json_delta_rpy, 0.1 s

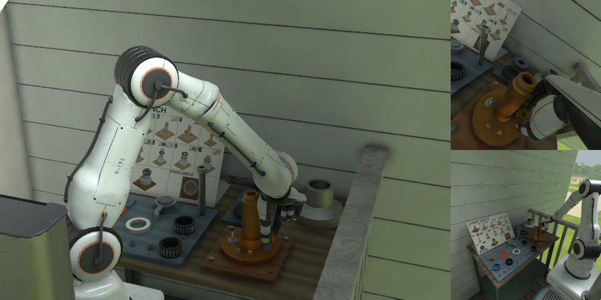R 530 -260 81, 1 9 -100, 100 -2 1, 29, tips 22 40 177, 33 90 178, 9 90 178, -14 61 80, -31 59 72. Base. Camera -803 -580 952, 86 29 -42, 32 -95 1

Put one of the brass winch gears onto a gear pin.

{"arm": {"position": {"x": 0.3, "y": 0.0, "z": -1.7}, "grip": 0.11}}
